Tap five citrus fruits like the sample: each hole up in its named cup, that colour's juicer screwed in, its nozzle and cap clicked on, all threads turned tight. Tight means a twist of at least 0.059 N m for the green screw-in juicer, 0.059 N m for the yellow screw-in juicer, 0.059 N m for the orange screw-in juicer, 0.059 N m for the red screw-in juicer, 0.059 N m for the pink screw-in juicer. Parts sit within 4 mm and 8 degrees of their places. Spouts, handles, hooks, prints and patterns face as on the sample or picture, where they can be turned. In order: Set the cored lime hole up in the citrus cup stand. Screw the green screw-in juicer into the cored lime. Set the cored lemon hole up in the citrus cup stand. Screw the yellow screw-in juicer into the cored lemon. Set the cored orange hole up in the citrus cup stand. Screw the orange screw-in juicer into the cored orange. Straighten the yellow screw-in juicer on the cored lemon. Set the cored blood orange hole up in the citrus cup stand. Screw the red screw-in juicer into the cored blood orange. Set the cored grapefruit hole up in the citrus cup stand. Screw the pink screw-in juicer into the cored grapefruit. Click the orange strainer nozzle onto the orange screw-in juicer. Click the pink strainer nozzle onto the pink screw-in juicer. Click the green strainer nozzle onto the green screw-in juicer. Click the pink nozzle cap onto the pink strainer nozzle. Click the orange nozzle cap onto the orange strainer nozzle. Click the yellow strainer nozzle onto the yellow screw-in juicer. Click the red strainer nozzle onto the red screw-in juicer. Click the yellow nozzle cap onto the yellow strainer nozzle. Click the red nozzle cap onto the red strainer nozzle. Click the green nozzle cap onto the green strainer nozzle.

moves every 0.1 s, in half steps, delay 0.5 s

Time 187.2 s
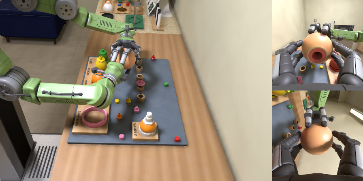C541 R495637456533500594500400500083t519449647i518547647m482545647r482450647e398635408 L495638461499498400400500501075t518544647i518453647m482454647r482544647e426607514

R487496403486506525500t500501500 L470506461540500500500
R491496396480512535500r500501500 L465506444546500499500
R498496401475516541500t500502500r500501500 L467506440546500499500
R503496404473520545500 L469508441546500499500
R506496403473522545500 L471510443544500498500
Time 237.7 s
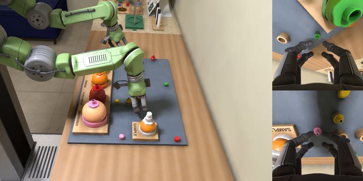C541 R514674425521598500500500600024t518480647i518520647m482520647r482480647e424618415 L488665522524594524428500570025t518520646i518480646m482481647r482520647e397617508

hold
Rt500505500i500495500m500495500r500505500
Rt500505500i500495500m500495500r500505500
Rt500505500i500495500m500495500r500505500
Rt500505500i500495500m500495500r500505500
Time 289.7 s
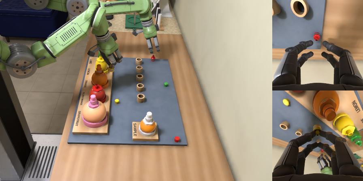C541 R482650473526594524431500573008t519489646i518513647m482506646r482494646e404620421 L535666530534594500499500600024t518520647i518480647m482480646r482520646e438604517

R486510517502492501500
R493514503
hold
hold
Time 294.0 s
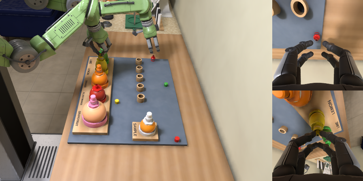C541 R468650494516594530413499549007t519490646i518513647m482505645r482495645e403619427 L535666530534594500499500600024t518520647i518480647m482480646r482520646e438604517

Rt500491500i500507499m500513501r500487501 L509524497501500498500
R498494499t500492501i500508500m500511502r500489502 L504518498
R497480501t500497500i500504500 L501508498
R496462499
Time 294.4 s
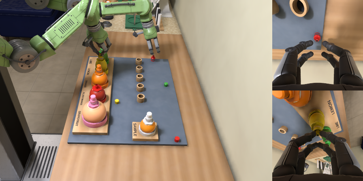C541 R468650494516594530413499549007t519490646i518513648m482505645r482495645e403619427 L536668529534594500499500600024t518520647i518480647m482480646r482520646e439604517

R497456498t500501500 L497498498
R498464499
R499480497
R498492499
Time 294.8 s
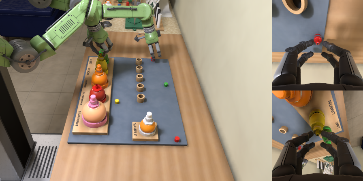C541 R468650494516594530413499549019t519482646i518517646m482515646r482484646e403619427 L538674529534594500499500600024t518520647i518480647m482480646r482520646e441604517

hold
hold
hold
hold
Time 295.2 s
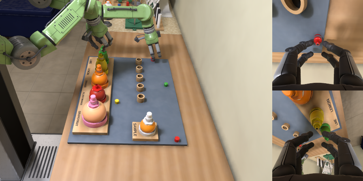C541 R468643494517594530413500549023t519481647i518520646m482518647r482481647e405616428 L538674529534594501499500600024t518520647i518480647m482480646r482520646e441604517

hold
hold
L497498498
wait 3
Lt500495500i500506500m500505500r500495500
hold
Lt500495500i500506500r500495500
Lt500495500i500506500m500505500r500495500
Lt500495500i500506500m500505500r500495500
Lt500495500i500506500m500505500r500495500
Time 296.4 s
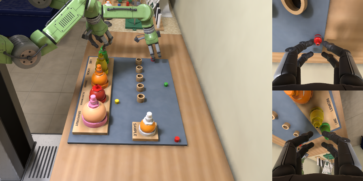C541 R468642494517594530413500549023t519481647i518520646m482518647r482481647e405615428 L538674529534594501499500600024t518520647i518480647m482480646r482520646e441604517

Lt501500500i500501499m500505500r500495500
Lm500505500r500495500
Lt500500499m500505500r500495500
Lt500498499i500502499m500503500r500498500
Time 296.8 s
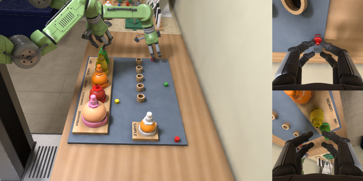C541 R468642494517594530413500549023t519481647i518520646m482519647r482481647e405615428 L538674529534594501499500600013t518515647i518485647m482485646r482515647e441604517

Lt500495498i500508497m500504497r500496497
Lt500492497i500513495m500509495r500491495
hold
hold
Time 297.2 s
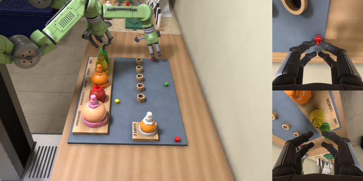C541 R468642494517594530413500549023t519481647i518520646m482519647r482481647e405615428 L538674529534594501499500600010t519513647i518487647m482491647r482509647e441604517

R502500475500504500500 L496478495
R508500451499510502500 L490462489500502500500
R514502423499516502500e491510473 L476456467500508500500
R516502406499520502500 L457464445500512500500
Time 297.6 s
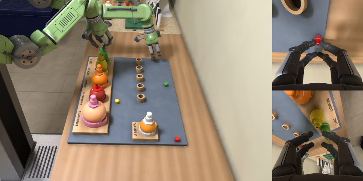C541 R468642494517594530413500549023t519481647i518520646m482519647r482481647e405615428 L538674529534594501499500600009t519512646i518487647m482493646r482506646e441604517

R519504395496522502500 L445468428500516500500
R519504395496522502500 L438472419500520500500
R521504394496522502500 L435476417500520500500
R523504396496522502500 L433478416499520502500
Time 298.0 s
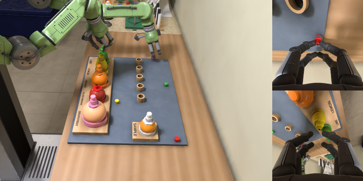C541 R468642491517594530414499551023t519481647i518520646m482519647r482481647e404616426 L538672529534594501499500600007t519512646i518489647m482494645r482506646e440604517

R523502396496522502500 L434478414499522502500
R520504396496522502500 L436478415499522502500
R520504396496524502500 L436478415499522502500
R522502397496524502500 L433476416499522502500
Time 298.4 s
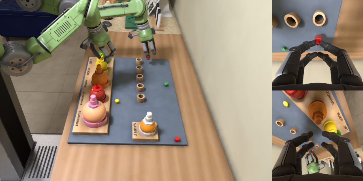C541 R473643469520595525423499564023t519481647i518520646m482519647r482481647e401617419 L528664515534594497510500599007t519512646i518489647m482494645r482506646e429608512

R523502396496522502500 L433476416499522502500
R520504396496522502500 L435478417499520502500
R520504396496522502500 L436478415499520502500
R522502397496524502500 L436478415499522502500
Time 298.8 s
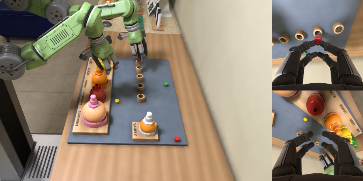C541 R478644447521596521434498575023t519481647i518520646m482519647r482481647e398617414 L515659498534594492525499597007t519512646i518489647m482494645r482506646e417611506

R522502397496524502500 L435478417500522500500
R522504397496522502500 L433478416498520499500
R522504397496522502500 L433478416499520502500
R522502397496522502500 L435476417499522502500
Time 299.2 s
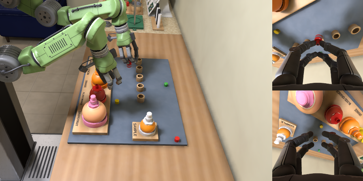C541 R483645425522596516447498585023t519481647i518520646m482519647r482481647e399616411 L502654480532594487539499592007t519512646i518489647m482494645r482506646e408611503

R521502402496522502500 L435478417499522502500
R519502409496520502500 L438478419499520502500
R514502431496516502500 L443480429499518502500
R511498454497512501500 L454486443499516502500
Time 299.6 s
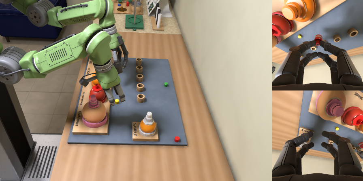C541 R488645406522597511460498592023t519481647i518520646m482519647r482481647e404615407 L490651465530594484550499586007t519512646i518489647m482494645r482506646e400611501

R504498479 L469500463
L482510481497506501500
L490510493
hold
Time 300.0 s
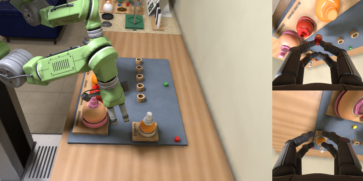C541 R493647383521598506476499597023t519481647i518520646m482519647r482481647e411613401 L476645445527594479564499577007t519512646i518489647m482494645r482506646e397609499

L499498502500500500500
hold
hold
hold
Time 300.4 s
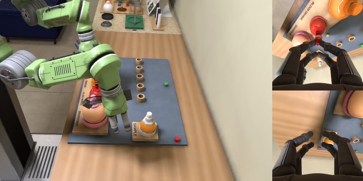C541 R495647376521598504481500598023t519481647i518520646m482519647r482481647e414613398 L469645436525594477569500572007t519512646i518489647m482494645r482506646e396609497

hold
hold
hold
R498498503 L497500505
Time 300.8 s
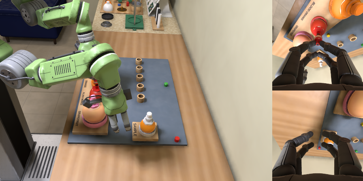C541 R495647376521598504481500598023t519481647i518520646m482519647r482481647e414613399 L469645436525594476570500572007t519512646i518489647m482494645r482506646e396609497

L498500506
R498496503
hold
R498498503
L497500501
L500506500497500505500
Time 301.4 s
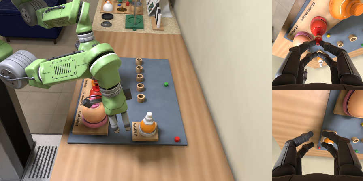C541 R495647376521598504481500598023t519481647i518520646m482519647r482481647e414613399 L469645436525594476570500572007t519512646i518489647m482494645r482506646e396609498

L503512502492500509500
L503516502493500507500
L501516503497500505500
L499514502
L496512502
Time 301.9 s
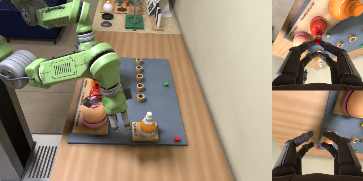C541 R495647377521598504481500598023t519481647i518520646m482519647r482481647e414613399 L469646436525594476570500572007t519512646i518489647m482494645r482506646e396609498

L496510502
hold
hold
hold
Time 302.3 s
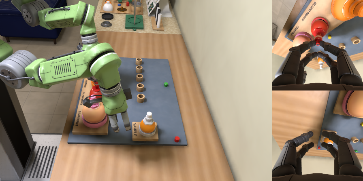C541 R495647377521598504481500598023t519481647i518520646m482519647r482481647e414613399 L470649436520594472570506572007t519512646i518489647m482494645r482506646e397609498

hold
hold
hold
L498514503t500488495i500518492m500514493r500486493
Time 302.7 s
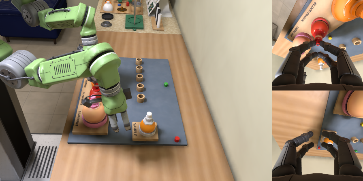C541 R495646377521598504481500598023t519481647i518520646m482519647r482481647e414613399 L469650436519594472570507572007t518512646i518489647m482494645r482506646e397610498

L498524503t500482492i500526487m500522488r500478488
L498534503t500482491i500527486m500522487r500477487
L499534502m500522487
L496544502
L496548502
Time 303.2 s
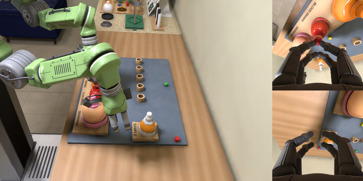C541 R495647377521598504481500598023t519481647i518520646m482519647r482481647e414613399 L470650436519594472570507572007t518512646i518489647m482494645r482506646e397610498

L496542502t501483492i500524488m500520489r500480489
L498540503t501487495i500518492m500514493r500486493
L498530503t501492498i500512497m500507497r500493497
L499520502t501494499i500510498m500505498r500495498
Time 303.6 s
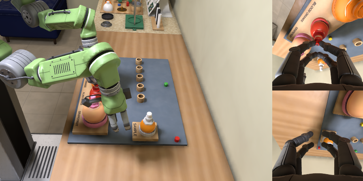C541 R494646377521598504481500598023t519481647i518520646m482519647r482481647e414612399 L470652436520594472570507572007t518511646i518488647m482495645r482505645e397611498

L497510501
L497504501
L499504502r500493497
Lt500493497i500511496m500507497
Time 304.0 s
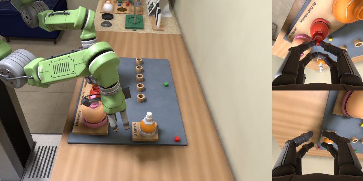C541 R494646377521598504481500598023t519481647i518520646m482519647r482481647e414613399 L469653436520594472570507572007t518512646i518488645m482495645r482505645e397611498

Lm500508497r500492497
hold
Lt500492497i500512495m500509496r500491496
Lt500491496i500514494m500510495r500490495
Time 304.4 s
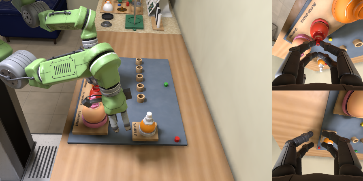C541 R495647377521598504481500598023t519481647i518520646m482519647r482481647e414613399 L470653436519594472570507571007t518512647i518489647m482494646r482506646e397611498

Lt500490496i500515494m500511495r500489495
Li500516493m500512494r500488494
R502500501t500497500i500502500m500503500r500497500
R523502505501498496500t500496500i500503500m500504500r500496500 L499504502t500494497i500510495m500506496r500494496
R549506513501498491500m500504500 L499502502t500504499i500498499m500493500r500507500
R577512517502496489500 Lt500511500i500489500m500484501r500516501
R596514522503496485500 Lt501512501i500488501m500484502r500517502
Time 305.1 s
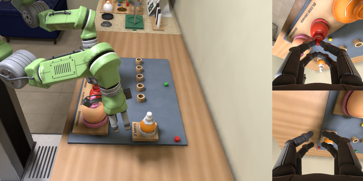C541 R495646377521598504481500598023t519481647i518520646m482519647r482481647e414613399 L470653436519594472570507571007t518512647i518489647m482494646r482505646e397611498

R606514524504496483500 Lr500512501
R609514526503496481500 L496494502t500503500
R608514525503494481500 L496476502
R606516524503494481500 L497460501
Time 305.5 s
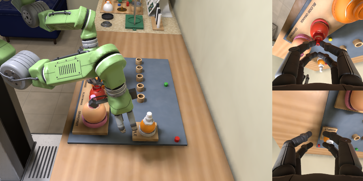C541 R502648378524597505480500598029t519477647i518522646m482522647r482478647e417613398 L470653436519594472570507572009t518513646i518488646m482492645r482508645e397611498

R598524521502496482500 L506452502502496501500
R585536520503496485500 L518462502507492504500
R562552515500498488500 L537504502511488509500
R539562509501498491500 L549552501514484512500
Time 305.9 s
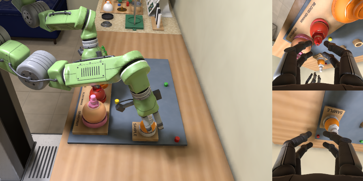C541 R524651383534594509477499597029t519477647i518522646m482523647r482477647e429611397 L470653436519594472570507572030t519524647i518477647m482478647r482522646e397611498

R520562506 L557578501516482513500
R507548504 L557578501515480510500
R498526503 L554572502513482509500
L546566504512484508500
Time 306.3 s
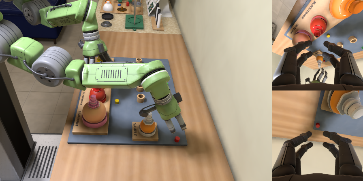C541 R542656387542590512474500596029t519477647i518522646m482523647r482477647e441607397 L471645436519595475567506574030t518523646i518477647m482477647r482523646e399607496

R496498502 L536550504510488507500
L524534504508490503500
L512516503
hold
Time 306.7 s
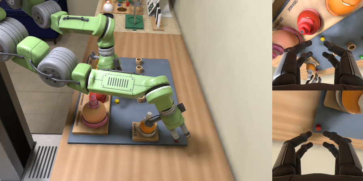C541 R548669388544589513473500596029t519477647i518522646m482523647r482477647e445607396 L484660437512599488556503583030t518523646i518477647m482477647r482523646e411606489

hold
R496496502
hold
hold
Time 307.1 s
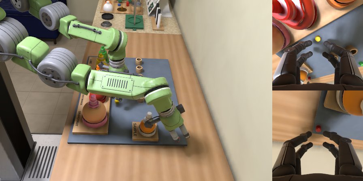C541 R548669388545589513473500596029t519477647i518522646m482523647r482477647e444607397 L491670437508600496549500587030t518523646i518477647m482477647r482523646e421605483

L498514499
L501530498499500502500
L500536500
L502532501
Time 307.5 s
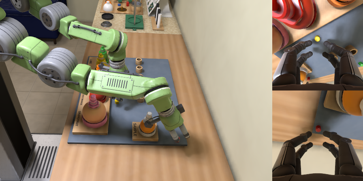C541 R548669388545588513473500596029t519477647i518522646m482523647r482477647e444607397 L491670437508600496549499587030t518523646i518477647m482477647r482523646e421605483

L500530500500500500500
L498524499
L496512502
hold
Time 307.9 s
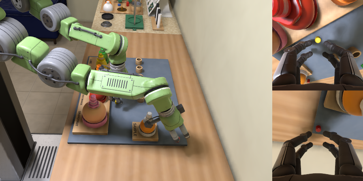C541 R548669388545588513473500596029t519477647i518522646m482523647r482477647e444607397 L492674437508600496549500587030t518523646i518477647m482477647r482523646e422606482

L498498503
hold
hold
Lt500495500i500506500m500505500r500495500
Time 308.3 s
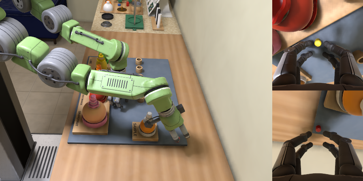C541 R548669388545588513473500596029t519477647i518522646m482523647r482477647e444607397 L492680436507600496549500587030t518523646i518477647m482477647r482523646e423607482

Lt500489500r500490500
Li500506500m500506500r500494500
Lt500495500i500506500m500506500r500495500
Li500503500m500506500r500497500
Lt500497498i500506497m500504498r500495498
Lt500493497i500511495m500508496r500491496
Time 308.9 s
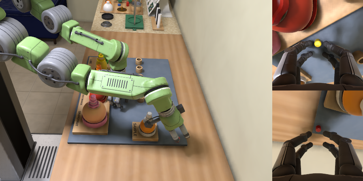C541 R548669388545588513473500596029t519477647i518522646m482523647r482477647e444607397 L492680437507600496549500587026t518521646i518479647m482479647r482521646e423608482

hold
Lt500492498i500510497m500505498r500494498
hold
hold
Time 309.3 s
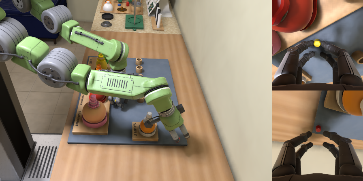C541 R548669388545588513473500596029t519477647i518522646m482523647r482477647e444607397 L492680437507600496549500587016t518515647i518483648m482486647r482514646e423608482

hold
hold
L499480502
L499458502
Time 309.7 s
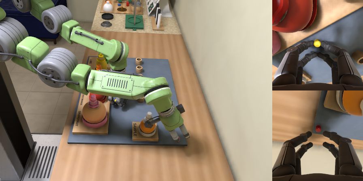C541 R548669388545588513473500596029t519477647i518522646m482523647r482477647e444607397 L492680437507600496549500587013t518513646i518484646m482492643r482506643e423608482

L499434502
L495420504
L492406512500498500500
L487404527500496500500
L475424556500492500500
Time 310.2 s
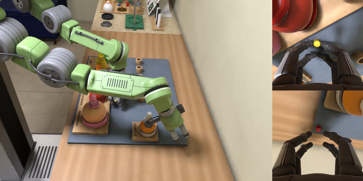C541 R548669388545588513473500596029t519477647i518522646m482523647r482477647e444607397 L492679437507600496549500587013t518513647i518483647m482492644r482506643e423607482

L465448582502490501500
L460470598501488503500
L458476601501486503500e453512550
L458480601502484501500
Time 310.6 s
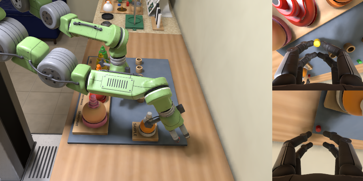C541 R548669388545588513473500596029t519477647i518522646m482523647r482477647e444607397 L492663437508600495549500587013t518513647i518483647m482492644r482506643e422602483

L458480601502484501500
L459480600502486501500
L460482598502486501500
L465484587502488501500
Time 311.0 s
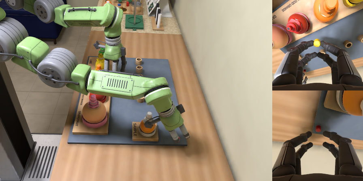C541 R548669388545588513473500596029t519477647i518522646m482523647r482477647e444607397 L487652449509600496544500590013t518513647i518483647m482492644r482506643e413600491

L469486573501490503500
L477490554501492503500
L483494537
L490498519502498501500
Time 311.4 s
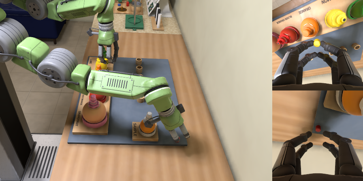C541 R548669388545588513473500596029t519477647i518522646m482523647r482477647e444608396 L477647472509600497533500594013t518513647i518483647m482492644r482506643e401602501

hold
hold
hold
hold
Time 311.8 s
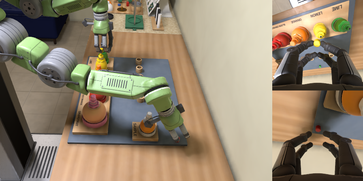C541 R548669388545588513473500596029t519477647i518522646m482523647r482477647e444608396 L471644487509600497526501597013t518513647i518483647m482492644r482506643e394603506

hold
L499498502
Le511532498
hold
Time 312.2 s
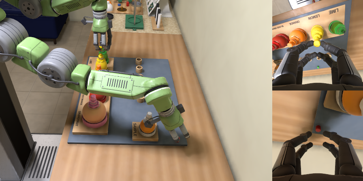C541 R548669388545589513473500596029t519477647i518522646m482523647r482477647e444608396 L470644489508600498525500597013t518513647i518483647m482492644r482506643e393604506

Le508528498
hold
hold
L497510501
L497522501
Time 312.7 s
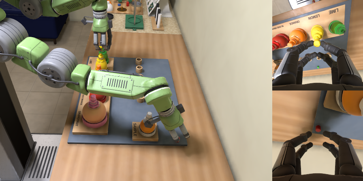C541 R548669388545588513473500596029t519477647i518522646m482523647r482477647e444608396 L470643489508600498525500597013t518513647i518483647m482492644r482506643e393604506

L497526501
L497522501
L497518501
L499514502
L496508502
hold
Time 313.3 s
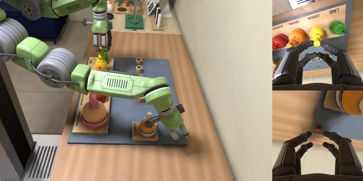C541 R548669388545588513473500596029t519477647i518522646m482523647r482477647e444608396 L470645489508600498525500597013t518513647i518483647m482492644r482506643e393606506

L497500501
hold
hold
hold
